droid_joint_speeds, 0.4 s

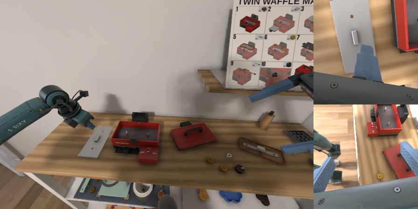R joints 40 66 4 128 -55 91 -38, 312 -213 357, 15 74 -66, 96 4 26, 110. L joints 41 63 -35 109 -110 87 11, 474 333 125, 29 -11 -95, -38 -92 -1, 0. Torso joints 437. Base. Head 4 36. Camera 117 7 521, 81 6 -58, 7 -100 0

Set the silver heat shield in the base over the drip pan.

[0.00, 0.00, 0.00, 0.00, 0.00, 0.00, 0.00, 0.00, -0.16, 0.00, -0.01, 0.02, -0.26, -0.17, 0.50, 0.67, 0.000, 0.000, 0.000, 0.000, 0.00, 0.00]
